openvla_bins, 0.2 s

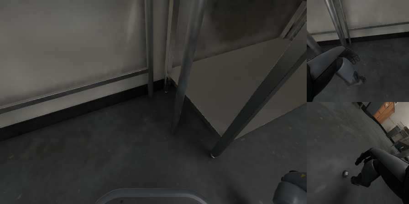R 506 475 535, -1 73 68, 79 42 -44, 24, tips 17 18 123, 26 74 125, 6 44 74, -13 40 66. L -601 483 148, 37 35 86, 66 55 -51, 56, tips 16 -10 124, 27 -83 125, 6 -83 124, -13 -40 67. Base. Head 0 49. Camera 783, 0 -66 -75

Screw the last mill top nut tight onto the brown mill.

128 128 130 117 123 130 74 128 127 128 128 130 128 128 128 129 128 128 128 128 128 128 128 128 128 149 128 128 128 128 128 128 128 128 128 128 128 128 128 128 128 128 128
